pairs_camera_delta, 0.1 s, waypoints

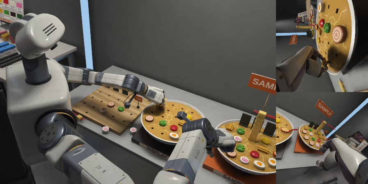R 285 210 884, 15 75 64, 85 -43 30, 35, tips 15 22 125, 24 71 125, 7 71 125, -10 40 66, -22 39 60. L 118 55 1295, 38 24 90, -83 -34 44, 11, tips 19 -29 124, 19 -65 125, 6 -45 62, -10 -43 56, -22 -42 51. Base. Camera 888, 3 -83 -56

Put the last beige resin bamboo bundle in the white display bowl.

R: position x=+0 y=+0 z=-1 grip=+1 thumb thumb_x=+0 thumb_y=+0 thumb_z=+0 index index_x=+0 index_y=-1 index_z=+0 middle middle_x=+0 middle_y=+0 middle_z=+0 ring ring_x=+0 ring_y=+0 ring_z=+0 little little_x=+0 little_y=+0 little_z=+0 | L: position x=+0 y=+1 z=+1 rotation rx=+0.2 ry=+0.4 rz=+0.0 grip=-11 thumb thumb_x=+3 thumb_y=-29 thumb_z=-12 index index_x=+1 index_y=+27 index_z=-12 middle middle_x=+0 middle_y=+1 middle_z=+1 ring ring_x=+0 ring_y=+0 ring_z=+0 little little_x=+0 little_y=+0 little_z=+0 | base forward=+0 left=+0 turn_left=+0.1
